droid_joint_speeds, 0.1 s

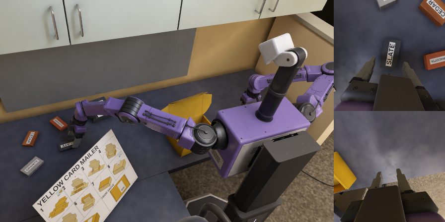R joints 135 63 33 136 -66 -78 84, 359 -240 132, 0 0 -100, 1 -100 0, 40. L joints 104 48 7 47 -32 -55 94, 493 702 43, -4 36 -93, 99 11 0, 77. Torso joints 716. Base. Camera -464 689 1188, 63 -33 -71, -36 -93 11

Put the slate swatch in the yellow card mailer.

[0.01, 0.02, -0.01, 0.01, -0.01, -0.01, 0.00, 0.57, -0.12, -0.02, 0.03, -0.06, 0.04, 0.04, -0.02, 0.21, 0.000, 0.000, 0.000, 0.00]
